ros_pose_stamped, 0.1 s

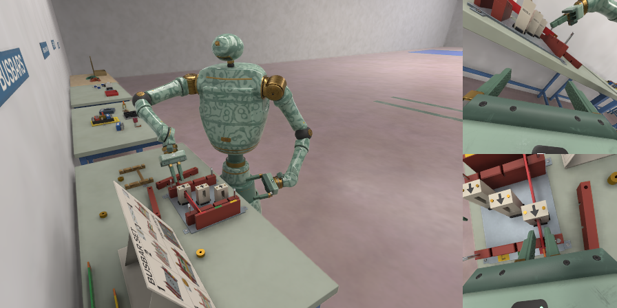R 539 -71 946, 33 41 -85, 78 -63 0, 19. L 327 206 825, 58 -81 -7, -76 -57 33, 110. Base. Camera 1362 510 1532, -84 -33 -43, -36 93 -2
right_pose: {position: {x: 0.5389, y: -0.0713, z: 0.9464}, orientation: {x: -0.869, y: -0.414, z: -0.244, w: 0.118}}
right_gripper: {position: 0.0186}
left_pose: {position: {x: 0.3272, y: 0.2060, z: 0.8255}, orientation: {x: 0.697, y: -0.222, z: 0.546, w: 0.408}}
left_gripper: {position: 0.1100}
base: {forward: 0.0000, left: 0.0000, turn_left: 0.000}

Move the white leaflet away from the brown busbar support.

right_pose: {position: {x: 0.5361, y: -0.0968, z: 0.9779}, orientation: {x: -0.877, y: -0.394, z: -0.242, w: 0.129}}
left_pose: {position: {x: 0.3270, y: 0.2058, z: 0.8256}, orientation: {x: 0.697, y: -0.222, z: 0.546, w: 0.408}}
